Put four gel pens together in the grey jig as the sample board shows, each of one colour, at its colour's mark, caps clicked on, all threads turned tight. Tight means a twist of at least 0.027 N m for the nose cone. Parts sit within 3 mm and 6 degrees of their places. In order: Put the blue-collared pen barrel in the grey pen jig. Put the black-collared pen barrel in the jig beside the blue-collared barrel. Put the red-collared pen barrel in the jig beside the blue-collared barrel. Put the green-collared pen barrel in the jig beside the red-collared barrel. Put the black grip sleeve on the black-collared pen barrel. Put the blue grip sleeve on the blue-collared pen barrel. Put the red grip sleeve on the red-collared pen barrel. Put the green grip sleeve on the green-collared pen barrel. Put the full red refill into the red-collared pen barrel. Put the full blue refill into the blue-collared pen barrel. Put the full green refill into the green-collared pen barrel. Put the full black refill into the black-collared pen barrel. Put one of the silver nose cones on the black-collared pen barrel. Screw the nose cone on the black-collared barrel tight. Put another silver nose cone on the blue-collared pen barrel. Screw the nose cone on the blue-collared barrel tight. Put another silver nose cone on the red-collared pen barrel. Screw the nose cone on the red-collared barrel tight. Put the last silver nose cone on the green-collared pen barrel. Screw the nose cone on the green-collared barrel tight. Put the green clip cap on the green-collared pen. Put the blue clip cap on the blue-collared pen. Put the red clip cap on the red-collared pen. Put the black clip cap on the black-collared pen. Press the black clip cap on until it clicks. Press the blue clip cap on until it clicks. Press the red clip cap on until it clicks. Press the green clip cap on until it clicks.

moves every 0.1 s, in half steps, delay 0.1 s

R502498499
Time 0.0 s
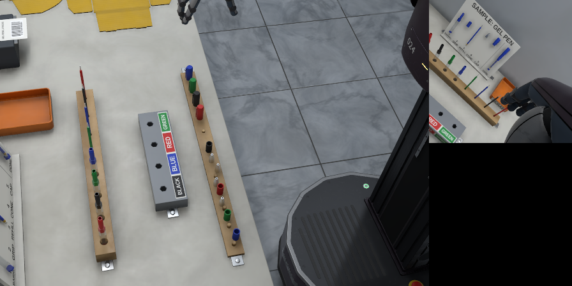C553 R508703477500600500403500475081t513490603i518589604m503590605r489590602l476588586e558658546

B504502500
B514507500
B529515500
B542521500
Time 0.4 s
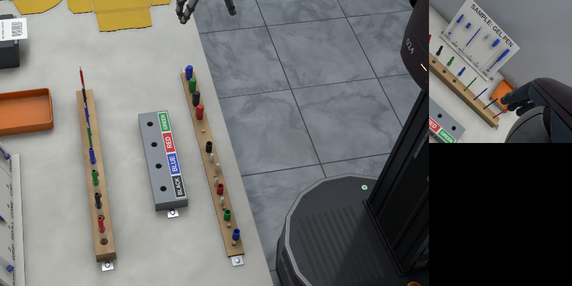C553 R506702476500600499403500475081t513490603i518589604m503590605r489590602l476588586e556658545

B550526501
B553527501
R502500499 B551526501
B544522500
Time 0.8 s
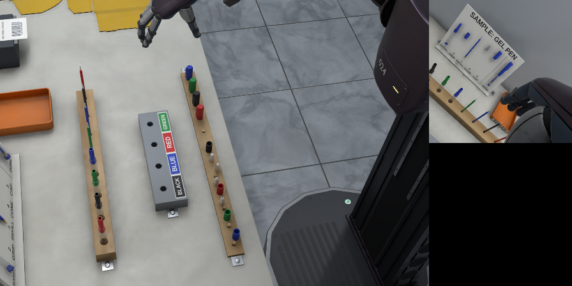C553 R487703459500600500403500475081t513490603i518589604m503590605r489590602l476588586e540658530

B534517500
B520510500
hold
hold
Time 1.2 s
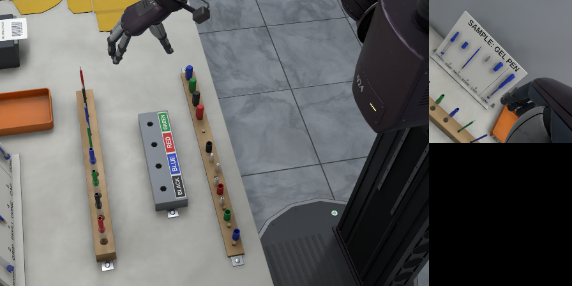C553 R477704450501600500403501475081t513490603i518589604m503590605r489590602l476588586e528658520

hold
hold
hold
hold
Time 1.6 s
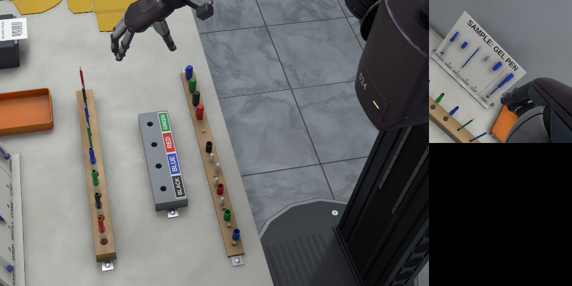C553 R478703451500600500403500475081t513490603i518589604m503590605r489590602l476588586e528658519

hold
hold
hold
Rr500499500
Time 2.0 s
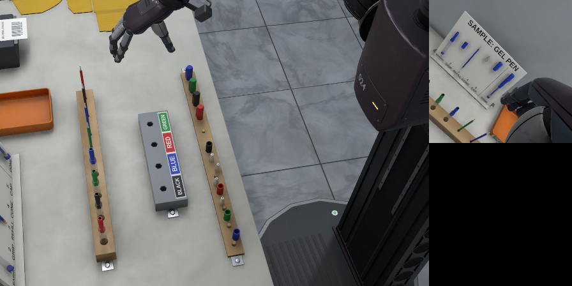C553 R478703451500600500403500475081t513490603i518589604m503590605r489590602l476588586e528658519

Ri501500500r500485501l500495502
Ri502500500m501500500r501459492l503472506
Rm502500500r502448467l506450491
Rr502464457l505453467
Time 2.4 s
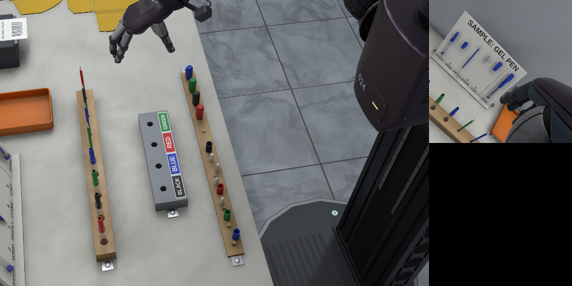C553 R478703450500600500403500475081t513490603i519589604m504590605r490559599l478569591e528658519

Rr501486465l501476462
Rl501496476
Rr500500494l500502491
R501500497t500504501i500495501m500495500l501500496
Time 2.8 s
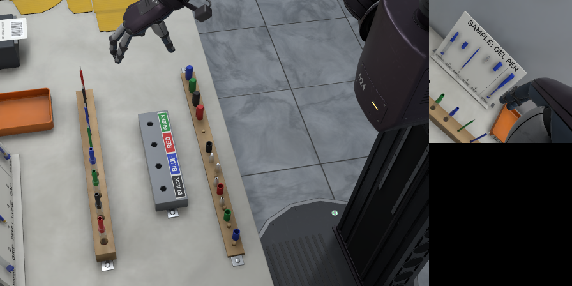C553 R478703450500600500403500475081t513489603i520589604m505590605r491533557l482533553e528658519

R497508495t500512501i500485501m500488500
R489518491t500512501m500488500
R480534485t500512500i500489500m500488500
R469546480500502500500t500511500i500489500m500488500
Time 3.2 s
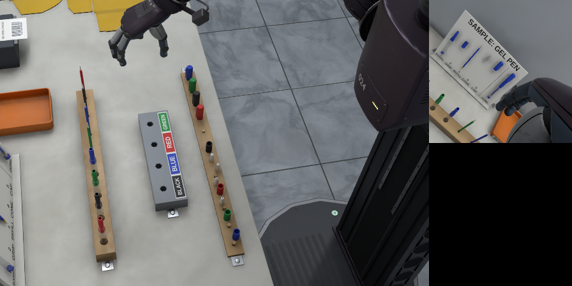C553 R476705450500600500403500475063t513501605i520575605m505578605r492534556l482533550e527659518

R459564475t500512500i500488500m500488500
R453578469500502500500t500513500i500489500m500488500
R450586469501504502500t500511500i500494500m500493500e466538453
R449588467t500503500i500496500m500495500e467542452
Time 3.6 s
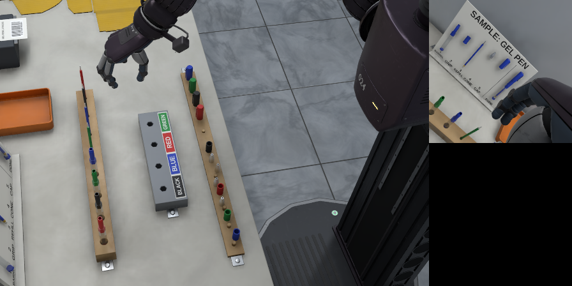C553 R468718445501600500403501476034t513516605i520561606m505563605r492534556l482533550e521664512

R450588469499504503500t500503500m500496500e468546449
R451590471t500503499i500497499m500497499r500500499l500500499e471552450
R452590472t500502500i500499500m500499500r500500499l500501500
R455588473500502500500t500503500i500498500m500498500l500500499
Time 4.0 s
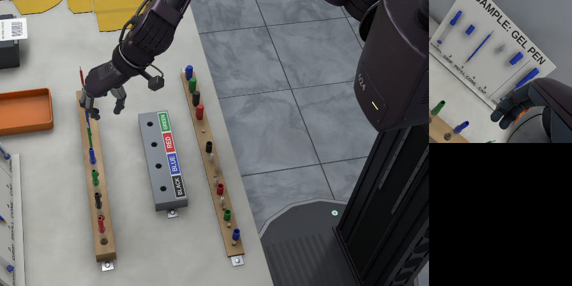C553 R458736439500600500402500478025t513520604i520558605m505558605r492534555l482533550e515673502

R464578476t500500501i500501500m500500501r500500501l500500501
R472564480499502503500
R481546486499502503500t500499500m500501500
R490532492
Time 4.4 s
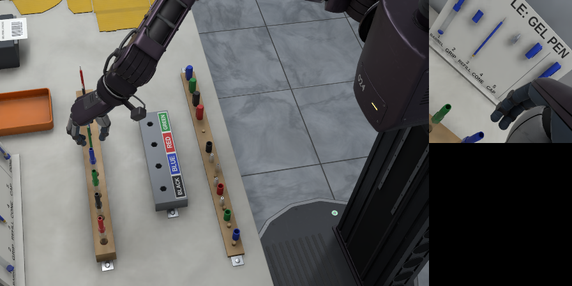C553 R451750435500600500402500479025t513521605i520558605m505558606r492534556l482533551e511684494

R497516495
Rl500500499
R502500499
hold
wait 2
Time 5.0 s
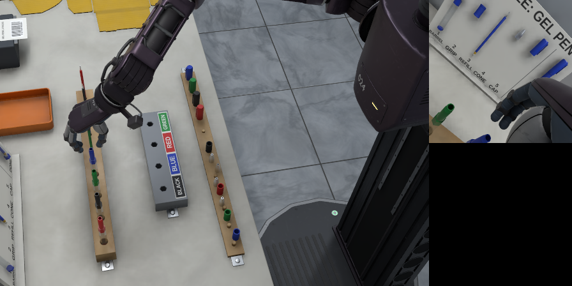C553 R449754435500600500402500480025t513520605i520558605m505558605r492534556l482533550e511687491

hold
R503496498
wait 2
R504498499
hold
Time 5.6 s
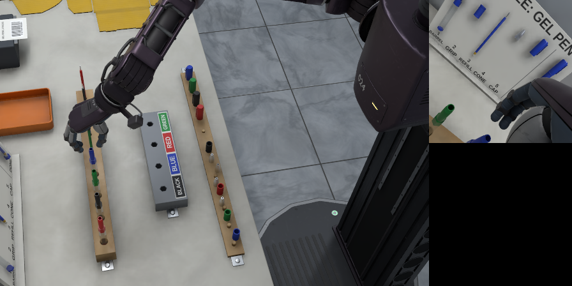C553 R450753435500600500402500480025t513520605i520558605m505558605r492534556l482533550e511687491

hold
R502518499t500506500i500496500m500495500
R500536500e498516489
R500542500i500496500m500495500
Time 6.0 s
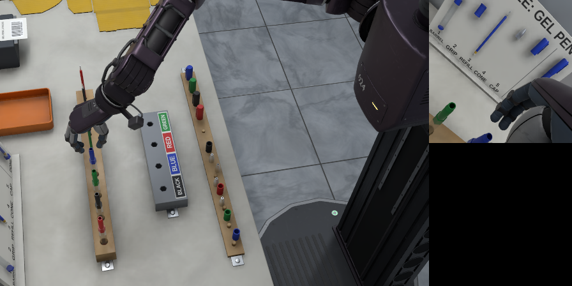C553 R450755435500600500402500480020t513523605i520556605m505556606r492534556l482533550e511687491

R502532499t500505500i500496500m500495500
R503518498t500505500i500496500m500495500
Rt500505500i500496500m500494500
R502500499t500505500i500496500m500494500
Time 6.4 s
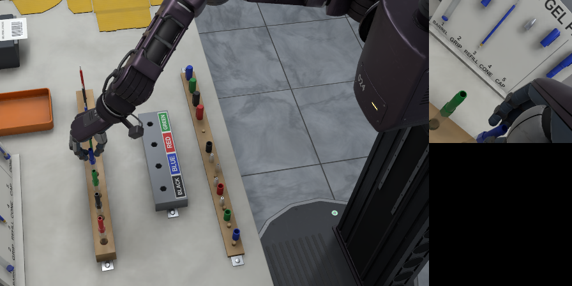C553 R450761435500600500402500480009t513529605i520552605m505550606r492534556l482533550e510691490

Rt500505500i500495500m500494500
Rt500501500i500495500m500495500
Rt500505498i500499499m500499498r500500499
Rr500500498l501500498
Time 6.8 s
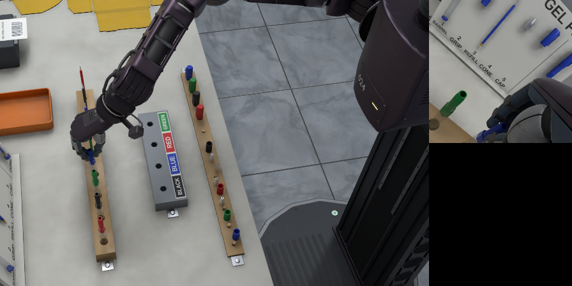C553 R450761435500600500402500480003t513531605i520548606m505544606r492534556l482533550e510691490

Rm500501499r500500497
Ri499498499
R502492499t500502499m500499500l500501499
R502482499i499498500r500501499
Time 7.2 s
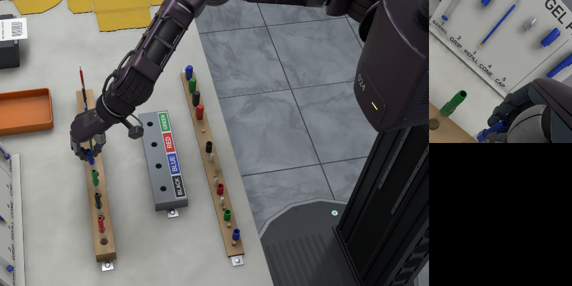C553 R450761435500600500402500480002t513533604i520550605m505546605r492534553l482533548e510691490

R504464499
R506448498t501502500
R523440501i500498499
R549444508
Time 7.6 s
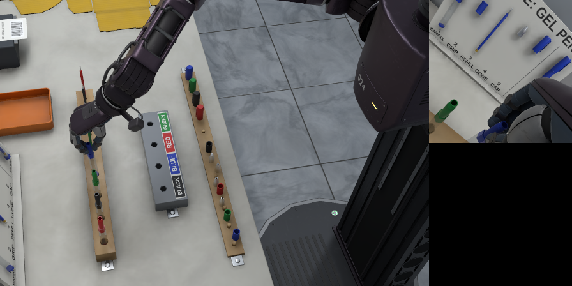C553 R450754435500600500402500480003t513532605i520550606m505545605r492534552l482534547e511688491

R577460513m500501500e512456550
R593478516r500500501l500499501e514462549
R599494517e513474544
R601506516e512488543
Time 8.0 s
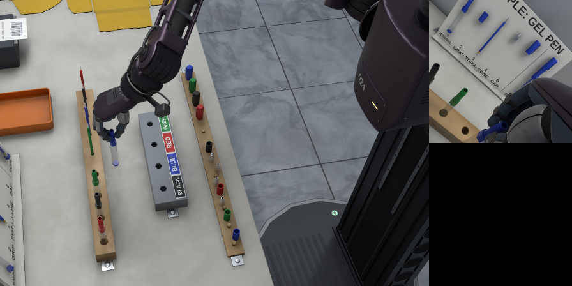C553 R464747437499600500402499480003t513532605i520550605m505546605r492534553l482533548e513680499

R592516515m500499500e509498535
R577520513
R557522509
R538522506
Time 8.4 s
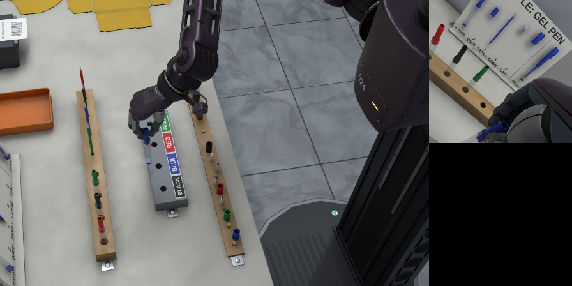C553 R480750440499600500402499480003t513532605i520550605m505546605r492534553l482533548e515679506

R521518503
hold
hold
hold
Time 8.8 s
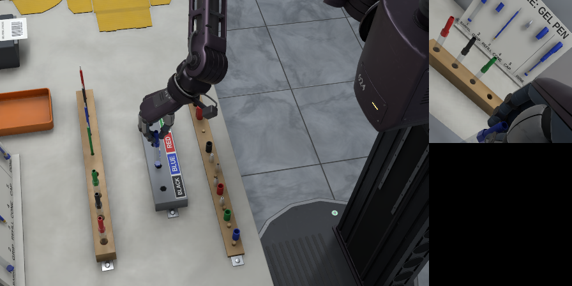C553 R484753441500600500402500480003t513532605i520550605m505546605r492534553l482533548e515681508

R509502499499506503500
R513504501498510504500
R512504499499510503500
hold
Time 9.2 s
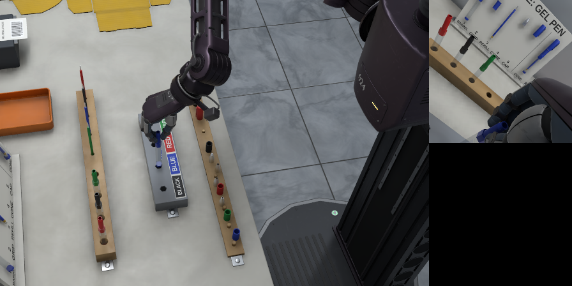C553 R485754441499600499401498484003t513532605i520550605m505546605r492534553l482533548e514681507

R503500498
hold
hold
hold
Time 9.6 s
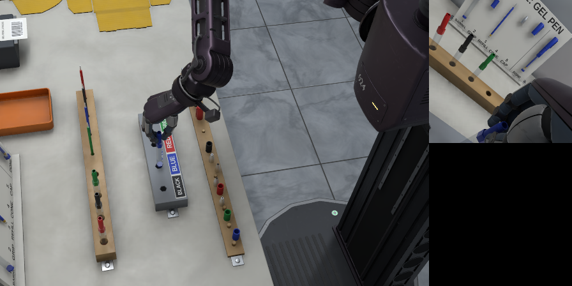C553 R485754441499600500401498485003t513532605i520550605m505546605r492534553l482533548e514682507

R502500499
R500504500
R498508501
R498512501
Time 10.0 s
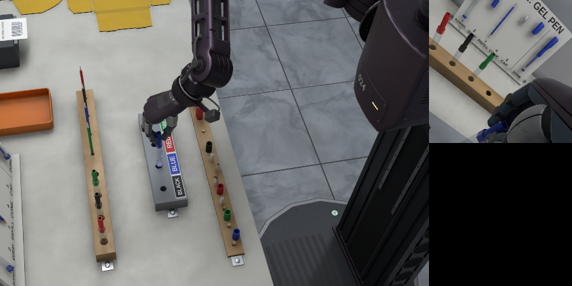C553 R485754442498600500401498485003t513532605i520550605m505546605r492534553l482533548e514682507

R502510499
R503506498
hold
hold
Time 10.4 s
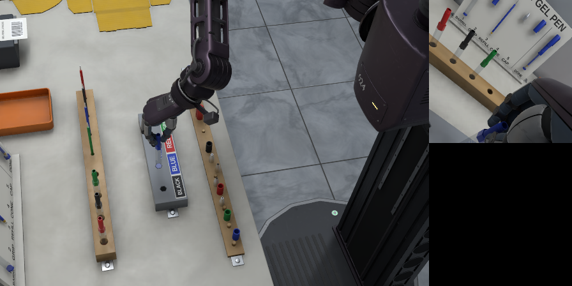C553 R485756442499600500401499485003t513532605i520550605m505546605r492534553l482533548e514683507

R502512499
R502524499
R502528499e497514495
R503520498498500501500e498508497
R503510498
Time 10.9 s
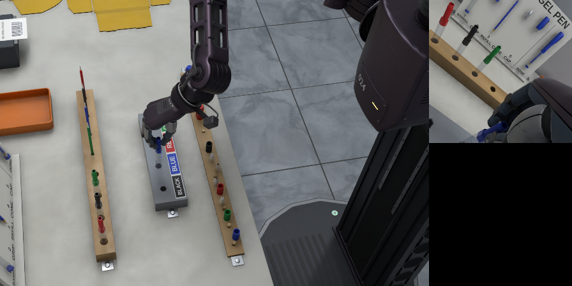C553 R485760442499600500401499485003t513532605i520550605m505546605r492534553l482533548e514686506

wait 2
R502498499
hold
Rt500501500i500499500
Rt500501500i500499500
